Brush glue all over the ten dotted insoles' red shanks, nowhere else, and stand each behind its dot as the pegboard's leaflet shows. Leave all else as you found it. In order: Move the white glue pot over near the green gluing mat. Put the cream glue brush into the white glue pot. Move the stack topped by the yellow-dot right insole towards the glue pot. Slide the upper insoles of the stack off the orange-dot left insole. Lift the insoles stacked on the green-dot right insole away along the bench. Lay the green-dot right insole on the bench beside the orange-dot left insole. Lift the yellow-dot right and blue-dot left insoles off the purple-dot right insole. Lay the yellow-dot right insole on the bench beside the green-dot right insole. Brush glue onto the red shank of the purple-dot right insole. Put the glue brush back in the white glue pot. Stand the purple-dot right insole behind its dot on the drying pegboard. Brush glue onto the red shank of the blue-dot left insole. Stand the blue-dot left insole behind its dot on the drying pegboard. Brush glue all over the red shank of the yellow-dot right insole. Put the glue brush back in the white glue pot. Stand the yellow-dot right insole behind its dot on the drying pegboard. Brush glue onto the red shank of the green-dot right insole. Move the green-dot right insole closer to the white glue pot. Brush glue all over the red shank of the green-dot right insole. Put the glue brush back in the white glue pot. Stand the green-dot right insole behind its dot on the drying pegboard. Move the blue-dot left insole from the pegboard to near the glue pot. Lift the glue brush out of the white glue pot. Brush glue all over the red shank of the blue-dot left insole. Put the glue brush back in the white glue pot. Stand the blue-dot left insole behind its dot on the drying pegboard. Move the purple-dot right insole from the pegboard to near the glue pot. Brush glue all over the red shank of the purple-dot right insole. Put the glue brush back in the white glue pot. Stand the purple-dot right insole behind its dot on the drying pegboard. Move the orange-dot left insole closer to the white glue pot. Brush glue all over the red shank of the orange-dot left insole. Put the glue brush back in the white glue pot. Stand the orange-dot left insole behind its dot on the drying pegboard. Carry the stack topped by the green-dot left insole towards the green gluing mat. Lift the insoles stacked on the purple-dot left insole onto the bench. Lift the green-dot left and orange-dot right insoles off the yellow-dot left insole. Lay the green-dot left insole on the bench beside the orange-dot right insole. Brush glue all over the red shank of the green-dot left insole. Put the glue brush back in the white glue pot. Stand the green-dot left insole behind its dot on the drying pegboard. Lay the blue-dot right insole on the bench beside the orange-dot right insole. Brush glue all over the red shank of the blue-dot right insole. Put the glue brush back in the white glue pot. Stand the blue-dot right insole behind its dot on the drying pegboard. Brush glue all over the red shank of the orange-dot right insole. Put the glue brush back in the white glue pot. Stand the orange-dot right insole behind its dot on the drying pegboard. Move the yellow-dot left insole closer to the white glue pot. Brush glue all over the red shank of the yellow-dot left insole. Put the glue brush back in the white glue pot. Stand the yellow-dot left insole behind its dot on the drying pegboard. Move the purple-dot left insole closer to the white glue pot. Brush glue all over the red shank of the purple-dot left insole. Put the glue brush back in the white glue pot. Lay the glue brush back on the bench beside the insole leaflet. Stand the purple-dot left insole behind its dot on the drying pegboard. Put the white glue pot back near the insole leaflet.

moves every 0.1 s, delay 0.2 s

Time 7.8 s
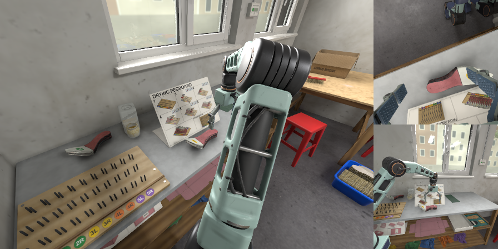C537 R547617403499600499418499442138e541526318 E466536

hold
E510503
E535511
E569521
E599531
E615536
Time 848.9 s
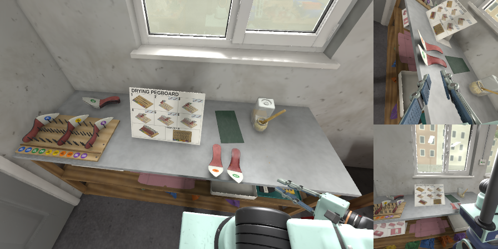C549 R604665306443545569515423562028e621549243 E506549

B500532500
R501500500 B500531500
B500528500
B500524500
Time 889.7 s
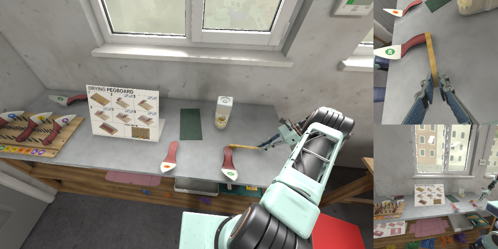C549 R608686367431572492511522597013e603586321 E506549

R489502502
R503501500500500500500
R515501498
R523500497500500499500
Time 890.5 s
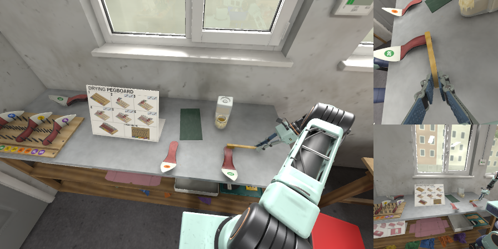C549 R605686367433573491511521597013e603585321 E506549

R472498504
R477501503
R490502501
R503502500500500500500
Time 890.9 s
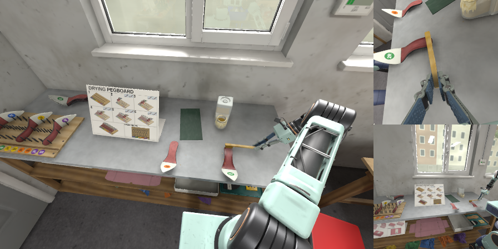C549 R601686367433574491511521597013e600580323 E506549

R515501498500500499500
R523500497
R526500497500500499500
R518500497
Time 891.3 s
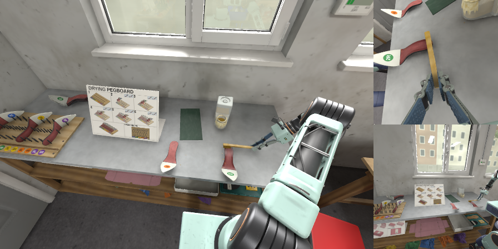C549 R601686367433574491511521597013e600581323 E506549

R497498500
R479497503
R472498504
R477501503
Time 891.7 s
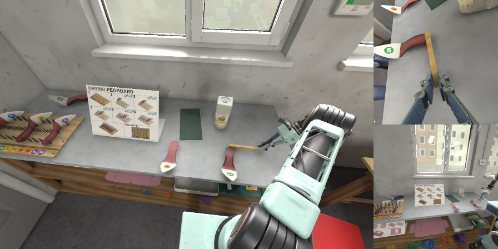C549 R607686367434574491511521597013e602584321 E506549

hold
R503502500500500500500
R515501498500500499500
R523500496
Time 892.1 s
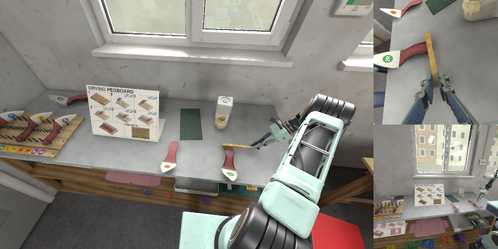C549 R598686368434575491511521597013e599578323 E506549

R527500496
R518500498
R496498501
R478497503
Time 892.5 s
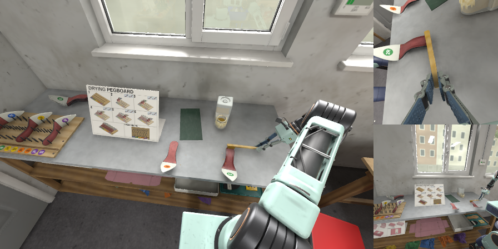C549 R607686367435575491511521597013e602583322 E506549

R472498504500499499500
R477501503
R489502502
R504502500500500499500
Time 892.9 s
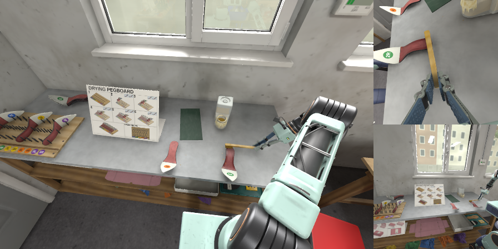C549 R601685367435576491511521597013e599578323 E506549

R516501498
R523500496
R526500496
R518500498
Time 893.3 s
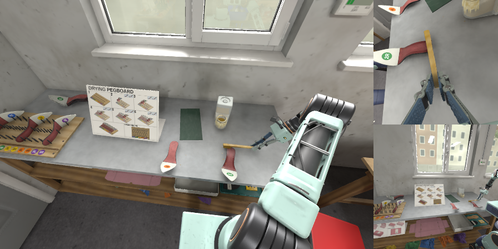C549 R601686368436576490511521597013e599578323 E506549

R497498500
R479497503
R472498504
R476501503499500499500
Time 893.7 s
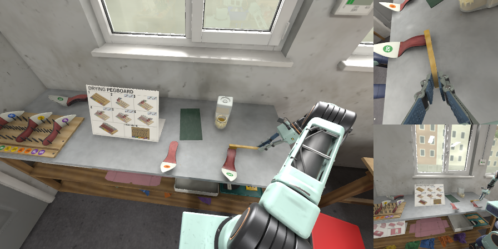C549 R607686367436576491511521597013e601582322 E506549

R489502502
R503502500
R516501498500500500500
R523500496
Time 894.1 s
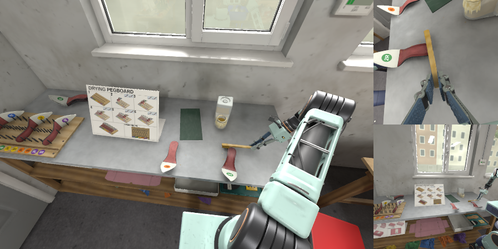C549 R598686368437577490511522597013e597575324 E506549

R526500497
R518499496500500499500
R498493490501500499500
R484489481504500499500
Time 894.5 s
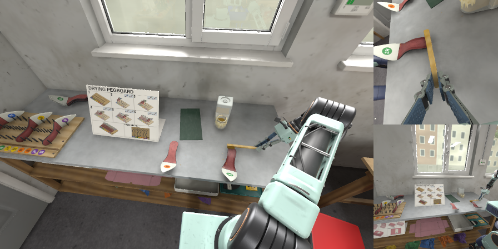C549 R605686367437577490511522597013e601581322 E506549

R484489474509499499500
R490492475509499499500
R496496486505500500500
R499499496
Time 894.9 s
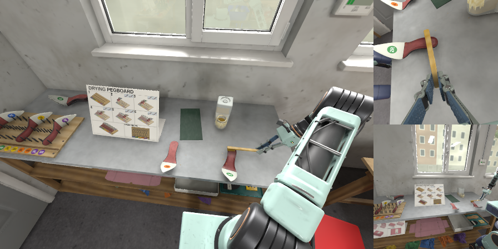C549 R604683359438579496511514598013e600567318 E506549

hold
hold
R500492500
R501483502500499499500
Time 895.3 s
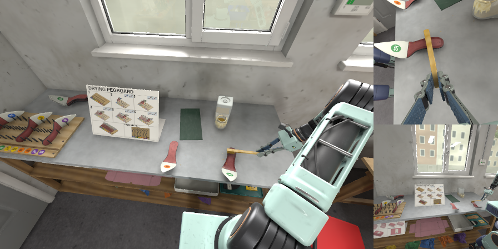C549 R602682356438579499511510599013e601562315 E506549

R504473512501498494500
R507467522501498489500
R509464529501497486500
R510465532502497485500
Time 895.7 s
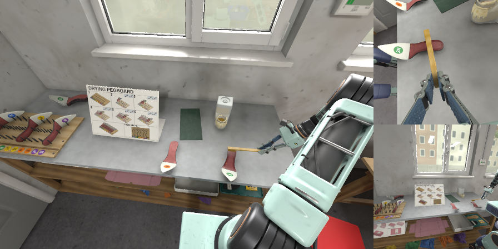C549 R603675358441581499510508599013e598556315 E506549

R511465533502496485500
R511464532501496485500
R511465532501497484500
R511465532502497484500
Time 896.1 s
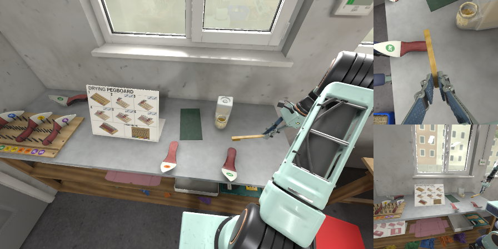C549 R607659372461592499507504600013e586546317 E506549

R511464533501496484500
R511464533501496485500
R510466532501496485500
R510467529500496485500
